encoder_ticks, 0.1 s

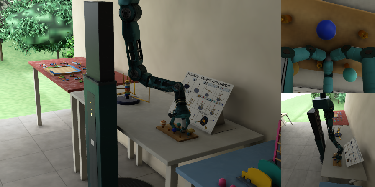R joints 55 2 81 -36 -61 -115, 231 -313 7, 0 0 -100, 31 95 0, 10, tips 0 -14 136, 12 7 136, -11 6 136. Torso joints 772. Base. Camera -879 -1819 769, 47 84 -28, 87 -49 0
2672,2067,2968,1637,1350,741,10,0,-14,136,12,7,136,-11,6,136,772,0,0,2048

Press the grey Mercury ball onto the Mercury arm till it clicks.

2672,2060,3012,1648,1320,718,0,0,-11,134,8,4,133,-8,5,133,772,0,0,2048
